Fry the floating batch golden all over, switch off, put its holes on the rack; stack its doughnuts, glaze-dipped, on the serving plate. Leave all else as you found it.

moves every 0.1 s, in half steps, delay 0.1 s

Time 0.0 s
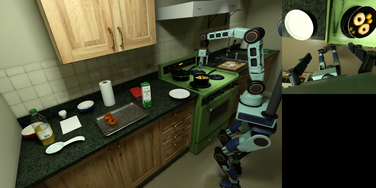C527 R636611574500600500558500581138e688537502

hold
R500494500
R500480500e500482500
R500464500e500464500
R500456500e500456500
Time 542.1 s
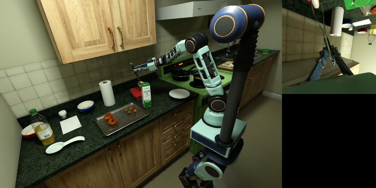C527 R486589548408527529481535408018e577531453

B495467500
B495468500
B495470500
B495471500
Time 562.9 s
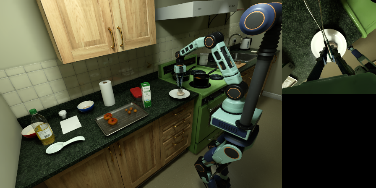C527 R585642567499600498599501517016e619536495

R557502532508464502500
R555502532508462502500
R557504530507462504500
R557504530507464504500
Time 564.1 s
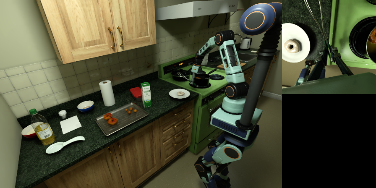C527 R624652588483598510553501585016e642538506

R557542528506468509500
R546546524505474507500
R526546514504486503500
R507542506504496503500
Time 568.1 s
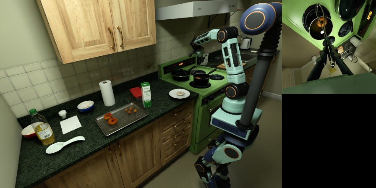C527 R648600612549569553455469583016e636531492

R494480511509486465512
R492484509509486465500
R491490506509488467500
R491496502511488468500
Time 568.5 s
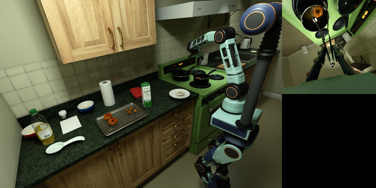C527 R647597614559551563439477576029e632531492

R492504500508488469497
R502520500506490481500
R514532501502496492508
R514524501
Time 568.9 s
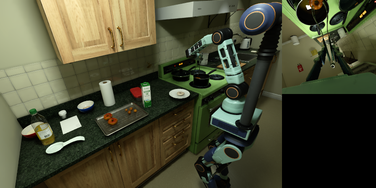C527 R647601614561539569431483571028e629532492

R504508501500500500500
hold
hold
hold
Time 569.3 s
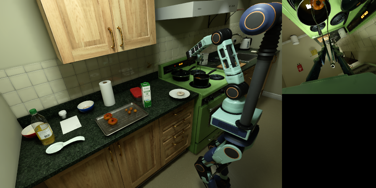C527 R648602614561539569431483571028e629532493

hold
R521502506
R542506513
R554518517498502498500
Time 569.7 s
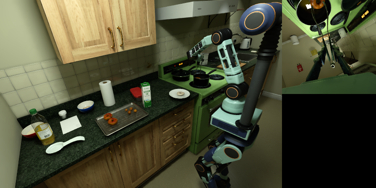C527 R652603616562539569431483571028e630533493

R547530518
R526544514
R507550506
R503544495505500505500
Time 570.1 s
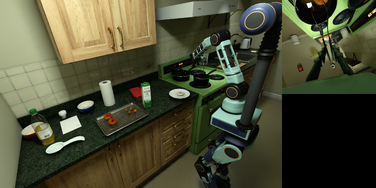C527 R659611619562539568432484571028e629536499

R511536486512500513500
R525528477519500518500
R531526470522500523500
R534526466522500523500
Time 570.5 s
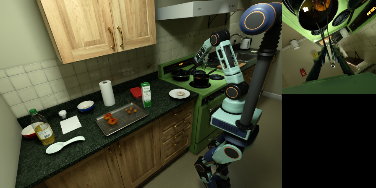C527 R663618614557537573435467568028e630534497

R531528468522500523500
R523528476518500520500
R515520485511500515500
R508510491507502508500
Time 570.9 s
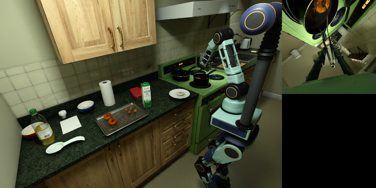C527 R668624609552535578440450562028e633533496

hold
hold
R500500500
hold
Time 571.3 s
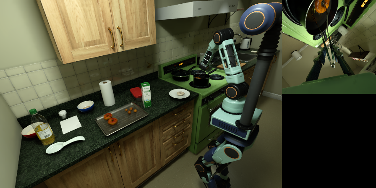C527 R669624608552535578441448562028e633533496

R500500500500500500490
R500500500500500500490
R500500500500500500490
R500500500500500500492
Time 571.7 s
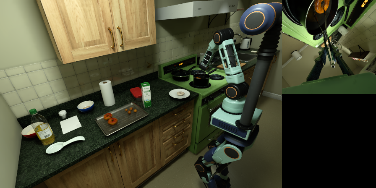C527 R669624608552535578441448562019e633533496

hold
hold
hold
hold
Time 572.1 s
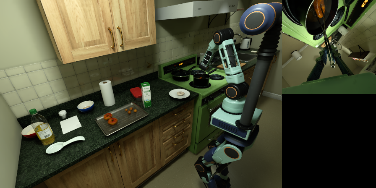C527 R669624608552535578442448562017e633533496

R500496500500500500496
R500476500500500500509
R500456500500500500490
R498438502498500500500
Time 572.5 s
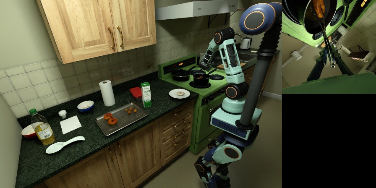C527 R669620608552535578441448563016e635531493

R495430505497500495500
R487426514492500490500
R479426522487500485500
R474428527482498480500
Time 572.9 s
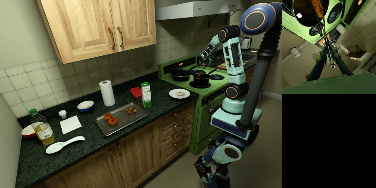C527 R666604611554537575438457566016e636528486

R473428529480496477500
R476432528478494479500
R481440525476490479500
R483446521476486479510
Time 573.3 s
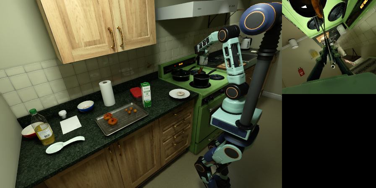C527 R661589617557541571430479569016e636529487

R484448519478484479500
R484450517478486479494
R484458517477486481500
R487468516481488484500
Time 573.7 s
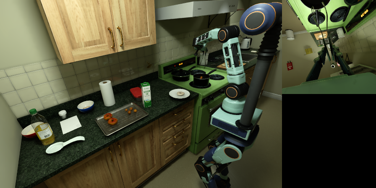C527 R657579621556545569422502562020e636529488

R492480511486492487500
R495490505
hold
hold
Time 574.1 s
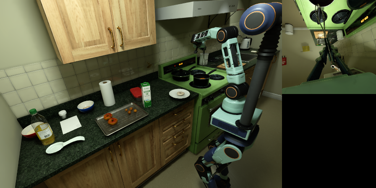C527 R656576622557546568420510559017e635530490

R500498498500500500496
R500500500500500500509
R500500500
hold
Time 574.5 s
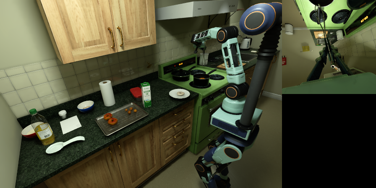C527 R656576622556546568420510559017e635530490

R500502500500500500511
R495516497500500498500
R487536495501500496500
R477560491504502493497
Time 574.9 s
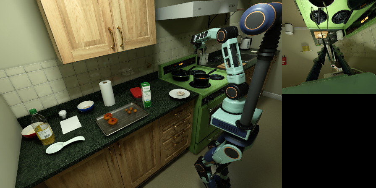C527 R654580622557545569420511559029e634530490

R474578488504502491500
R472586488502502490490
R472584488502502492505
R476570489501502494506
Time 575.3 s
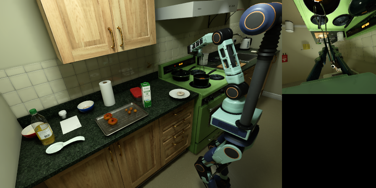C527 R648598619561539569422515561020e628533494

R485548493501502494500
R495524495
hold
hold
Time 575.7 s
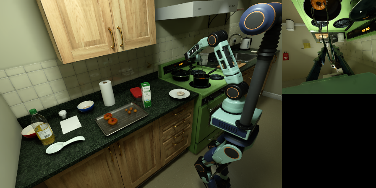C527 R646604618563537569423517561028e625535497

hold
hold
hold
R502502521
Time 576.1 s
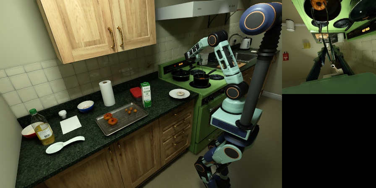C527 R646604618563537569423517561028e625535496

R503506544
R507520555498498500500
R508528549
R509538526
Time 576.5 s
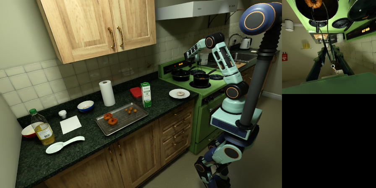C527 R647608628562538568422517561028e623541504

R505544507
R491540504493498492500
R479530514487498483500
R468526524484500478500
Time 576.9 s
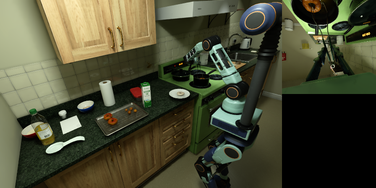C527 R646616631564537567423525559028e619546510

R466524526483500476500
R466526526483500474500
R466528524485498474500
R472526519488498481500
